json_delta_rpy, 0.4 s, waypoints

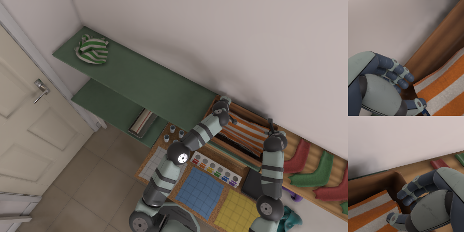R 705 -117 516, 32 37 -87, 56 -81 -14, 23, tips 13 22 104, 18 57 105, 4 57 105, -11 57 102. L 716 142 503, 10 0 -99, -99 0 -10, 27, tips 13 -19 104, 18 -59 105, 3 -59 105, -11 -59 102. Base. Camera 138 175 1431, 39 16 -91, 50 -86 6

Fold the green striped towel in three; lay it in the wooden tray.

{"right": {"position": {"x": -1.7, "y": -1.7, "z": 19.3}, "rotation": {"roll": -2.6, "pitch": 0.1, "yaw": 7.3}, "thumb": {"thumb_x": -0.1, "thumb_y": -0.2, "thumb_z": -0.1}, "index": {"index_x": -0.3, "index_y": 0.2, "index_z": -0.4}, "middle": {"middle_x": -0.4, "middle_y": 0.4, "middle_z": -0.3}, "ring": {"ring_x": 0.0, "ring_y": 0.1, "ring_z": 0.0}}, "left": {"position": {"x": -1.0, "y": 0.4, "z": 21.5}, "rotation": {"roll": 0.0, "pitch": 0.1, "yaw": -1.5}, "grip": 0.33, "thumb": {"thumb_x": 0.0, "thumb_y": 0.6, "thumb_z": 0.3}, "index": {"index_x": -0.2, "index_y": -0.3, "index_z": 0.1}, "middle": {"middle_x": 0.0, "middle_y": -0.6, "middle_z": 0.2}, "ring": {"ring_x": 0.0, "ring_y": -0.1, "ring_z": 0.0}}}
